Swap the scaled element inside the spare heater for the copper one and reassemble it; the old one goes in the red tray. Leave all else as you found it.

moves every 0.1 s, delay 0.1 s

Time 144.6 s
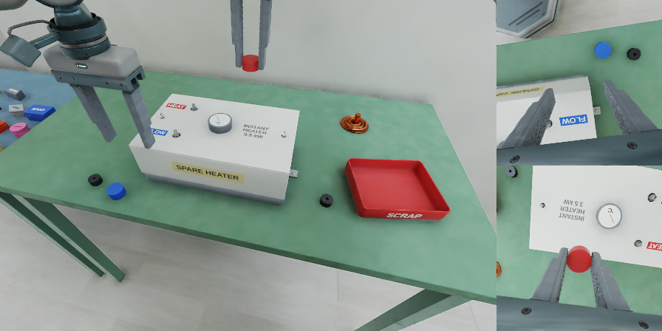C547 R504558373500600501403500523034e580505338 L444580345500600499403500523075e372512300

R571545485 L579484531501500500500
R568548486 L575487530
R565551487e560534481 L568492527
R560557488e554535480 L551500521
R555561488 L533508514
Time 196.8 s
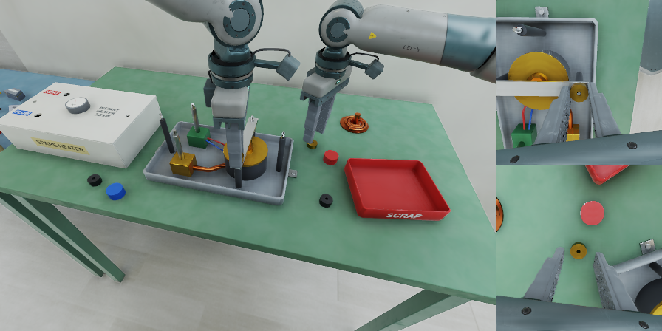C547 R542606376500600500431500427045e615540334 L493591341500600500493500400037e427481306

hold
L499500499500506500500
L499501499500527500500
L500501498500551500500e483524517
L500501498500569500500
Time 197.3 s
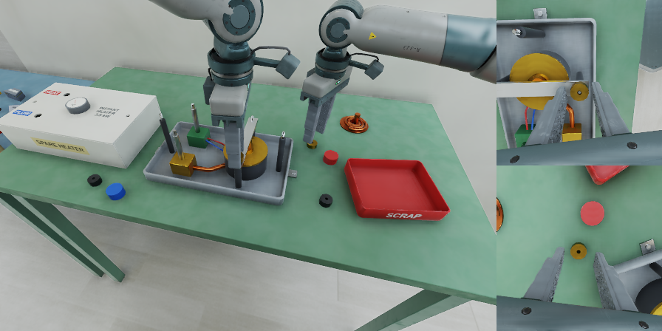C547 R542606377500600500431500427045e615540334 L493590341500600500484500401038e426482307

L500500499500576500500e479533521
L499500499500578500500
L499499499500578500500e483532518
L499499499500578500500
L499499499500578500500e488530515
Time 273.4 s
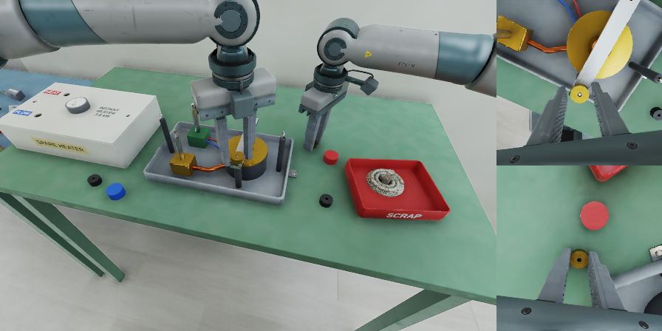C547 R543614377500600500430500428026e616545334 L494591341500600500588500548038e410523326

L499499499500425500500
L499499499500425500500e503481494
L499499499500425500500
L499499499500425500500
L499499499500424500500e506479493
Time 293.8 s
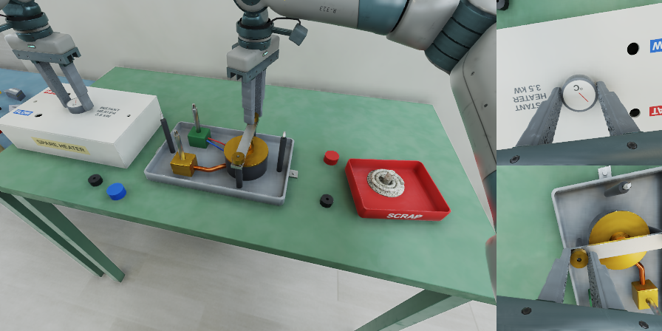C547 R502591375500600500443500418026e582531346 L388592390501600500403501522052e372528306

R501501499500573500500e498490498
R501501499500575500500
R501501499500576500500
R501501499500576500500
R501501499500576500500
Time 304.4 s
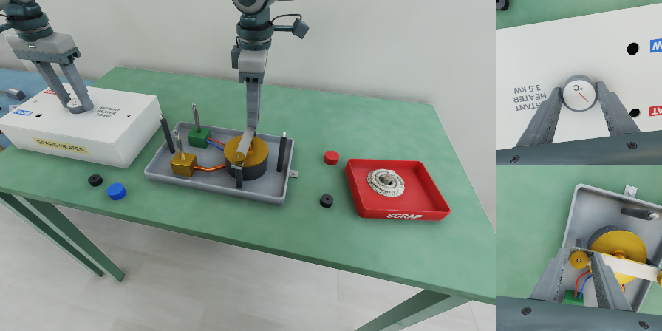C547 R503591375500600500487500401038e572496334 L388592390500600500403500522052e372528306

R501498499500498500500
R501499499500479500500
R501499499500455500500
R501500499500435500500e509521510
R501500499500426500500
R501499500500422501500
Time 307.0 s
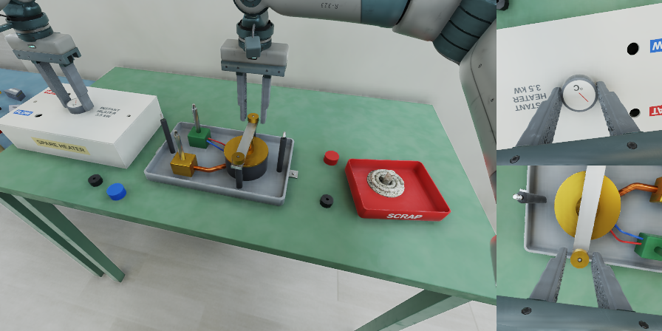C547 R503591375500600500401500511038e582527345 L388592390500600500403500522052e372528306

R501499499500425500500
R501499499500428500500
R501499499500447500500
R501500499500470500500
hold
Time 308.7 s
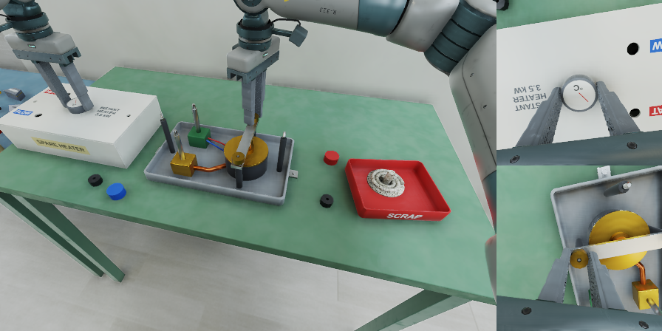C547 R502591375500600500442500418026e582532346 L388592390500600500403500522052e372528306

R501499499500572500500
R501499499500574499500
R501499499500575499500
R501499499500575500500e497489498
R501499499500575500500
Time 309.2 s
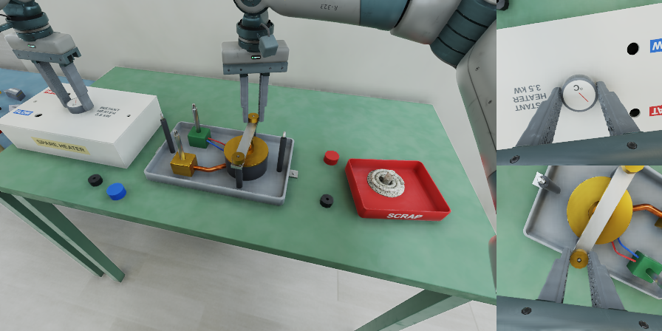C547 R502591375500600500400500501026e582528345 L388592390500600500403500522052e372528306

R502499499500575500500
R502499499500575499500
R502499499500575499500e496487497
R502499499500575500500
R502499499500575500500
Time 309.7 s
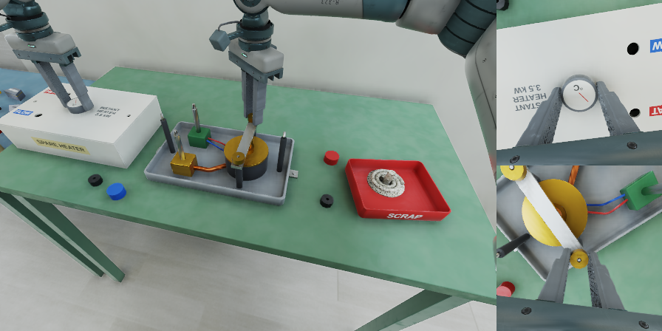C547 R502591375500600500453500588026e582523344 L388592390500600500403500523052e372528306

R502499499500575500500
R502499499500575500500e495485496
R502500499500575500500
R502500499500575500500
R502500499500575500500
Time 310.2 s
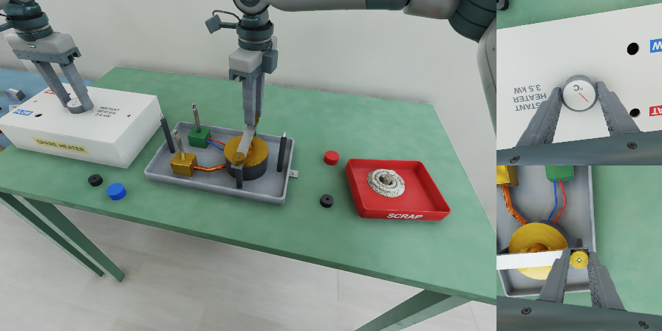C547 R502591375500600500555500584026e581516342 L388592390500600500403500522052e372528306

R502500499500575500500
R502500499500576500500e492484495
R502500499500576500500
R502500499500576500500
R502500499500577500500
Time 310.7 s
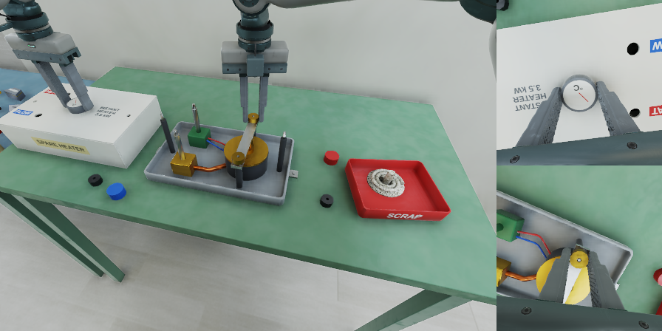C547 R502591376500600500600500491026e579510340 L388592390500600500403500522052e372528306

R501500499500578500500e490480492
R501500499500579500500
R501500499500579500500
R501500499500576500500
R501500499500556500500
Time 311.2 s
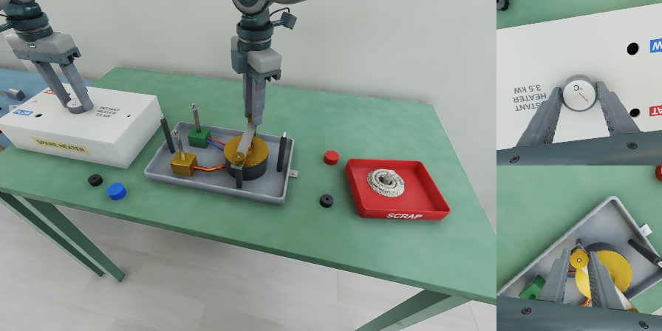C547 R502591376500600500537500407026e575501337 L388592390500600500403500522052e372528306

R501500499500532500500
hold
hold
hold
hold
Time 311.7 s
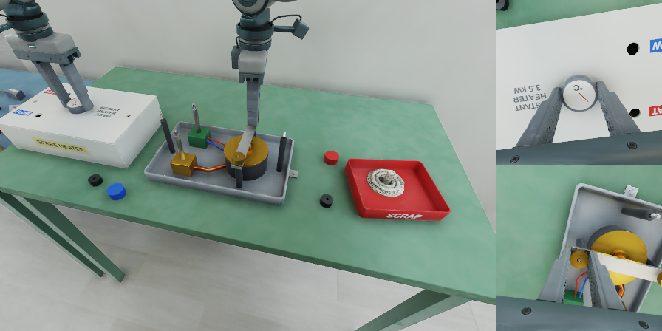C547 R502591376500600500487500401026e573497335 L388592390500600500403500522052e372528306

R501500499500499500512
hold
hold
hold
R501498499500489500500
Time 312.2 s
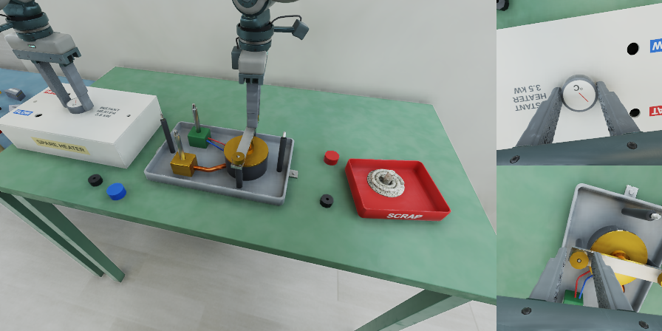C547 R502592375500600500488500401038e573497335 L388592390500600500403500522052e372528306

R501498499500465500500
R501498499500443500500
R501499499500428500500e509521510
R501499500500423500500
R501499499500422500500
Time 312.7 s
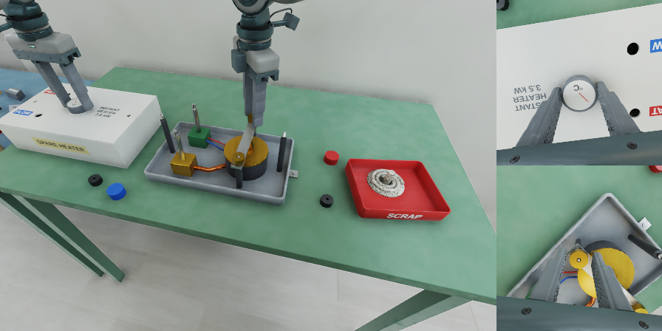C547 R503591375500600500548500412038e575501337 L388592390500600500403500522052e372528306

R501499499500422500500
R501499499500423501500
R501499499500424501500
R501499499500425501500e504518507
R501499499500425500500
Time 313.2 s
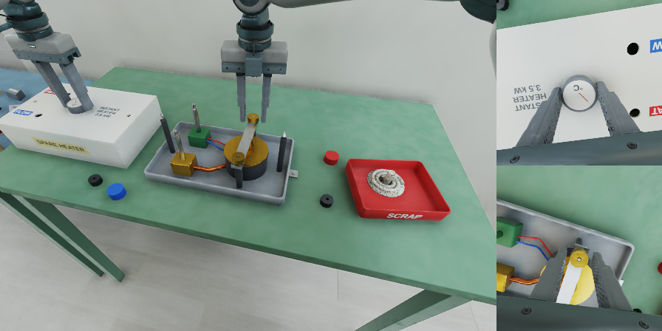C547 R503591375500600500600500504038e579510340 L388592390500600500403500522052e372528306

R501500499500425500500
R501499499500425500500
R501500499500425500500
R501499499500425500500e501517506
R501500499500425500500
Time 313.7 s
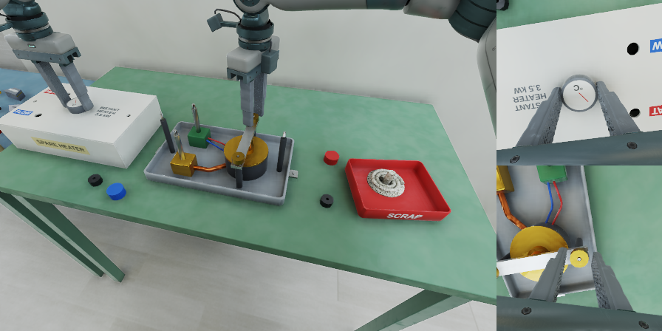C547 R503591375500600500545500589038e581517343 L388592390500600500403500522052e372528306

R501499500500425500500
R501500499500425500500e499515505
R501499499500425500500
R501499499499425500500
R500499499499425500500
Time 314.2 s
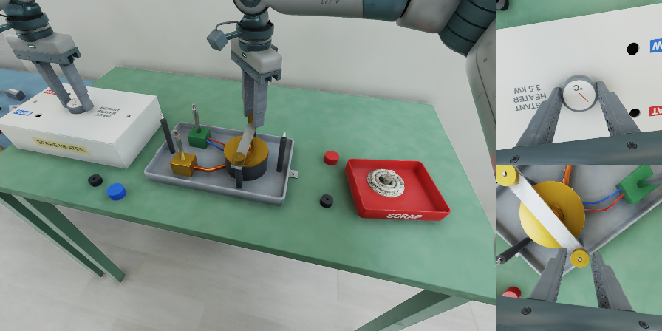C547 R503591375500600500443500582038e582523344 L388592390500600500403500522052e372528306

R500499500500426500500e497513504
R500500499500425500500
R501499499500425500500
R501499499500425500500e498510503
R501499499500425500500
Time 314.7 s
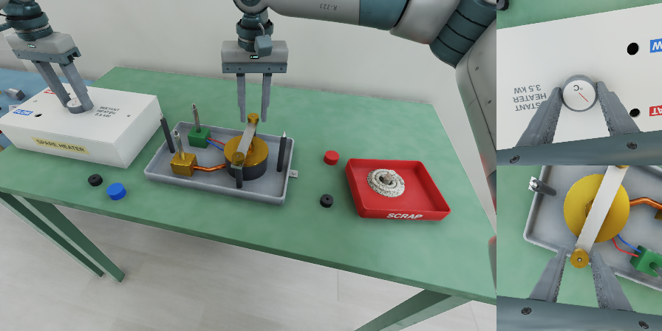C547 R503591375500600500401500489038e582528346 L388592390500600500403500522052e372528306

R501499499500425500500
R501500499500436500500
R501500499500458500500
hold
hold
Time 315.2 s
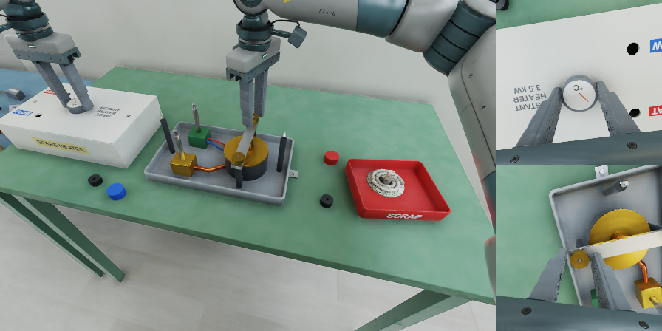C547 R503592375500600500444500417038e582532346 L388592390500600500403500523052e372528306

hold
hold
R500499499500500500462
hold
hold
hold
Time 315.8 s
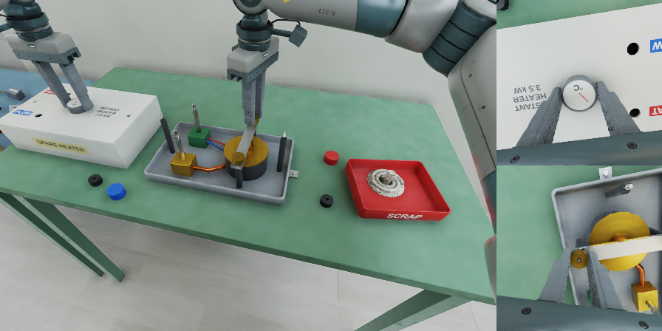C547 R503592375500600500447500415025e582532347 L388592390500600500403500523052e372528306

R501499499500503500500
R501499499500522500500
R501499499501544500500e498493499
R501499499501563500500
R501499499501571500500
R501499500500574500500e498490498
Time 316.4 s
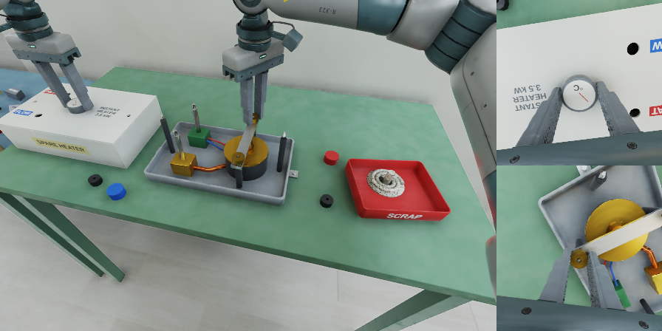C547 R502591375500600500419500442025e582530346 L388592390500600500403500523052e372528306

R501499500500574500500
R501499500500574500500
R502499500500574500500
R502499500500575500500e497489498
R502499499500575500500
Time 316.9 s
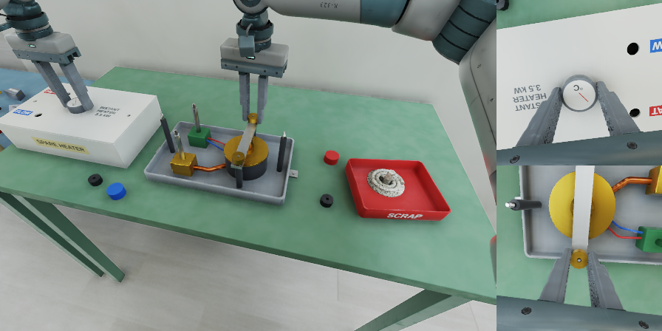C547 R502591375500600500409500542025e582526345 L388592390500600500403500522052e372528306

R502499499500575500500
R502499499500574499500
R502499499500574499500e496488497
R502499499500575500500
R502499499500575500500
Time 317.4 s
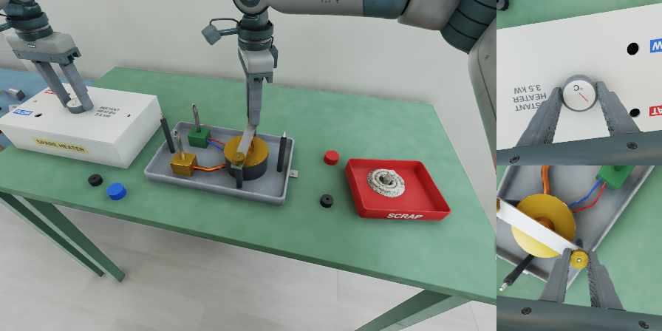C547 R502591375500600500492500600025e582521344 L388592390500600500403500523052e372528306

R502499499500575500500e495485496
R502499499500576500500
R502499499500577500500
R501499499500577500500
R501499499500577499500e492484495
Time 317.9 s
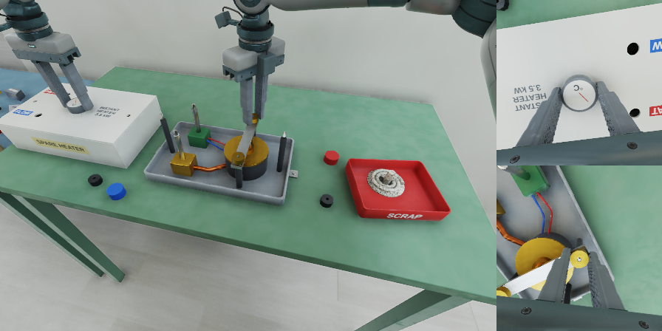C547 R502591375499600500582501557027e581515342 L388592390500600500403500522052e372528306

R501499500500576500500
R501499500500576500500
R502499499500576500500e492481493
R502499499500576499500
R502499499500576499500
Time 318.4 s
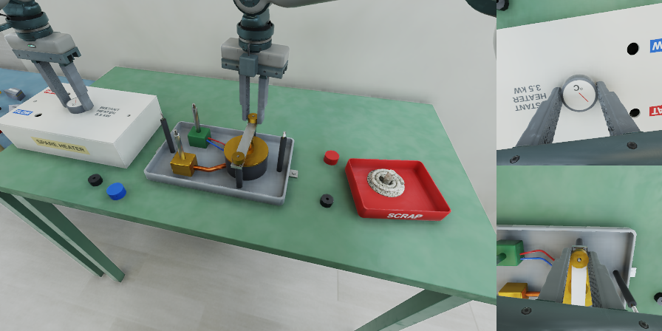C547 R502592376499600500589501455026e579508339 L388592390500600500403500522052e372528306

R502499499500573499500
R502499499500555500500
R501499499500532500500
hold
hold
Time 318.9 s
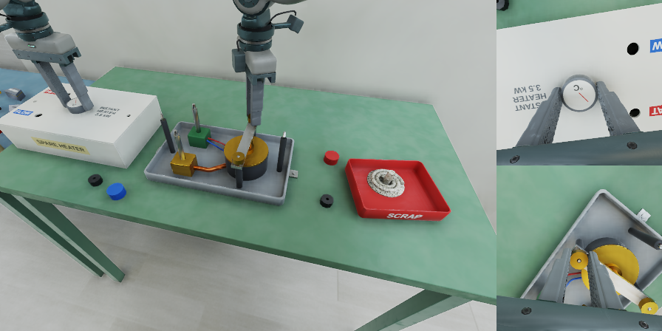C547 R503592376500600500522500402025e575501336 L388592390500600500403500522052e372528306

hold
hold
R501499499500515500500
R501499499500527500500
R501499499500527500500
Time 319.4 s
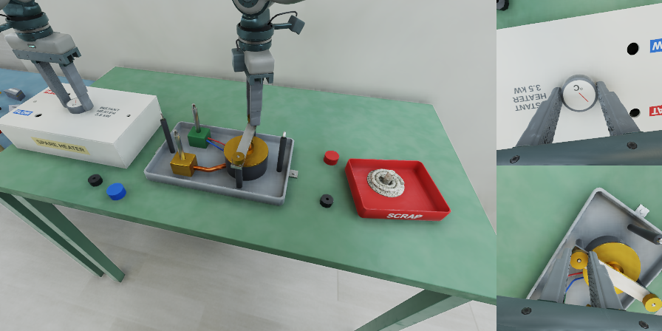C547 R502592375500600500517500401025e575500336 L388592390500600500403500522052e372528306

hold
R501499499500509500500
hold
hold
hold
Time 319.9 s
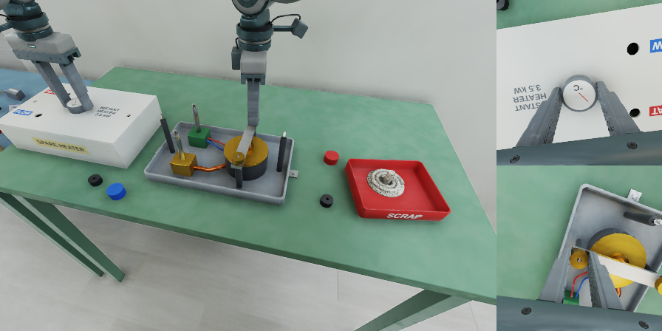C547 R502592375500600500494500400026e574498335 L388592390500600500403500522052e372528306

R501499499500502500520
hold
hold
hold
R501495499500498500500 L501493499
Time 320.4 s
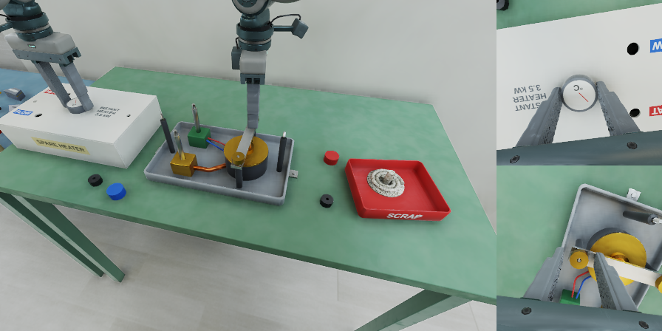C547 R503592375500600500493500400046e574498335 L388592390500600500403500522052e372528306

R501487499500495500500 L501483499
R503481498500482500500 L502465499e510484503
R507479497500462500500 L505443498e515474503
R514483495500444501500 L510426496e520466503
R521490494500434501500 L516418494e524464504
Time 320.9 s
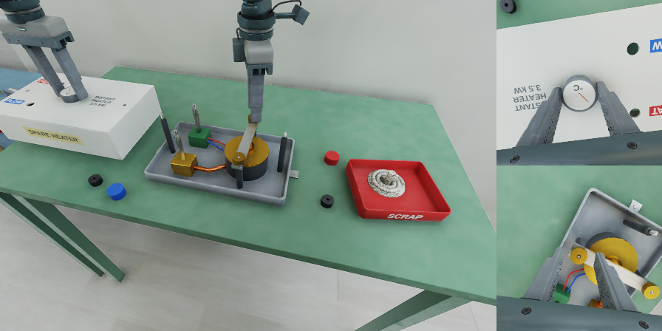C547 R504586375500600500519500402046e576498334 L388581390500600499403500522052e374524306

R528495493500430500500 L527424491e525465503
R534500492500429500500 L540437487e522469501
R537504490500428500500 L554457483e517476499
R540506489500428500500 L567475478e513482500
R540508489500428500510 L577488476e513487501
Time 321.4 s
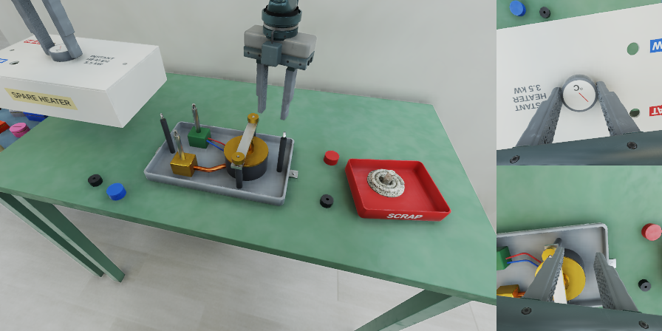C547 R515585372500600500593500462046e590505335 L402556386499600500402499522052e381510305

R540510489500429500500 L581495474e516489504
R540512490500429500500e538525493 L583497474e520490507
R540513490500429500500e537524491 L583498473e525489510
R540513490500428500500e536524490 L583497473e529489512
R539514489499428500500e534525489 L583497473e534488513
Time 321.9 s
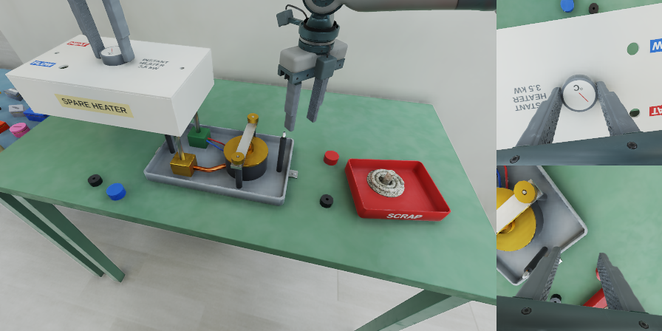C547 R532590368500600500580500559056e607515332 L435554376499600500402499522052e387504306

R538515489500428500500e533526488 L583498474e538489514
R537517490500428500500e531526487 L582499474e543489514
R534518490500429500500e529525487 L580500474e545490514
R531520491500429499500e524524489 L576502475e545492513
R524519493500429499500e519522491 L563509479e538497513
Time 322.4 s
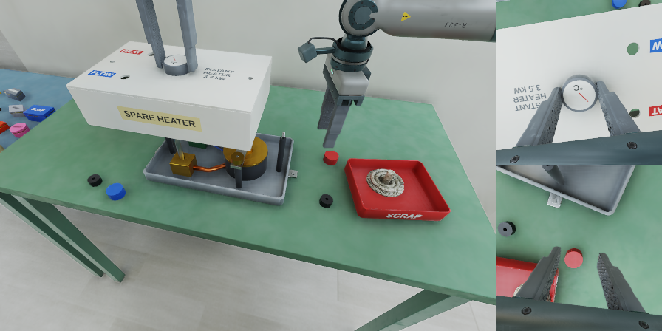C547 R547597365499600500491500600056e621525326 L468554366499600500402499522052e402498311

R517520495500428499500e513520495 L544519485e526505512
R509517497500428500500e507517498 L525534491e511514512
R504514498500428500500e503515501 L510550496e500523513
R500509498500440500500e501511502 L502555498e496526514
R500505498500462499500 L500549498e495525512
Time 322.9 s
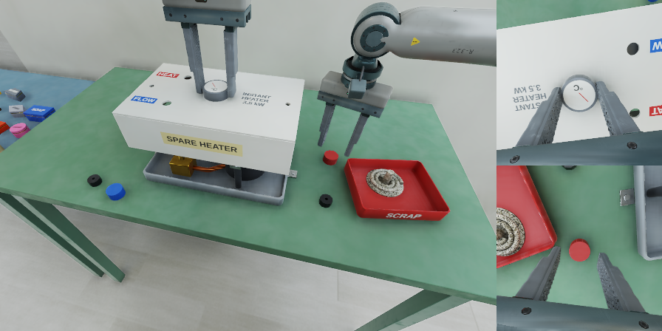C547 R553605364500600500410500544056e627532323 L484567361500600500403500522052e411500316

L500532498e497518508
L500516498e499511505
L499505498e500505502
Le500502501
hold
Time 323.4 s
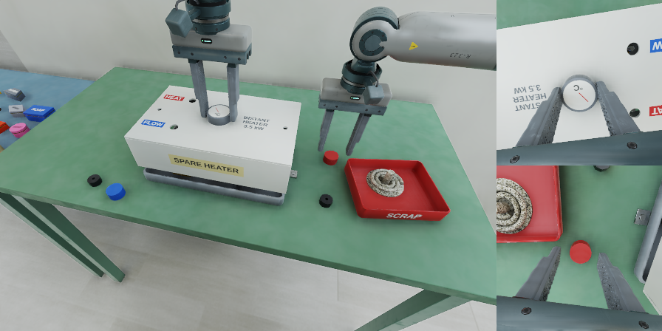C547 R553606363500600500403500522056e628534323 L484579361500600500403500522052e410506319

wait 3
R498499499 L498497499
L497497499
R498498499
R498498498
hold
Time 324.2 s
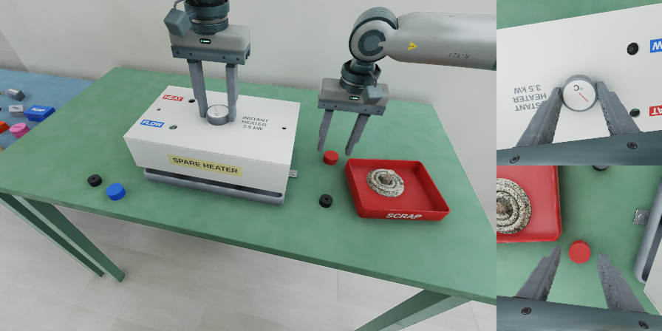C547 R553606363500600500403500523056e627534324 L483579361500600500403500522052e409506319

hold
hold
R500505499 L499499499
R500510500 L499501499
R500516499 L500504499
R500517500 L500506499
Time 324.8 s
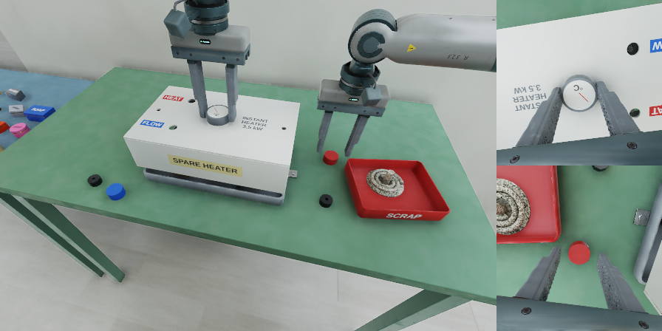C547 R553607363500600500403500523056e627535324 L483579361500600500403500522052e409507319

R499516499 L500508499
R499512499 L499508498
R499507499 L499509498
R499503499 L498508498
L499505499
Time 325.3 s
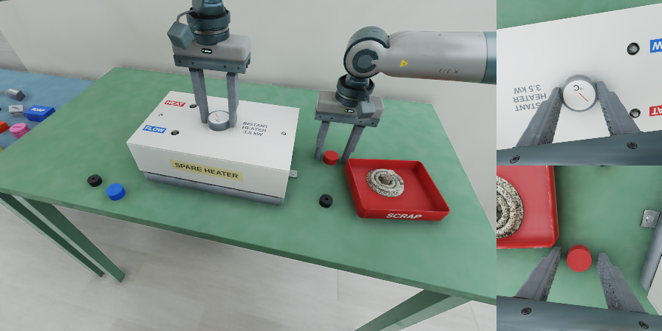C547 R553614363500600500403500523056e627538324 L483583361500600500403500522052e409509320

L499501499
hold
R500499499500500501460
R500499499500500501460
R500499499500500500460
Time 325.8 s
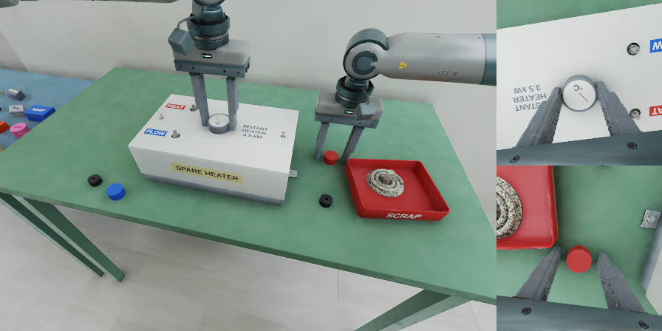C547 R553614363500600500403500523050e627538324 L483585361500600500403500523052e409510321

R499499499500500500490
R499499499500500500490
R499499499500500500490
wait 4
L499501499501500500523
hold
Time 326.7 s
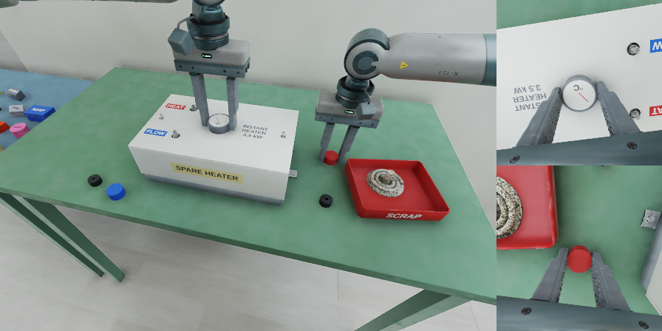C547 R553614364500600500403500523034e627538324 L483585361500600500403500523053e409510321

hold
L499499499500500500500
R499493499 L499494499
R499484499 L499486499
R498468499e497484499 L496477497e500489495
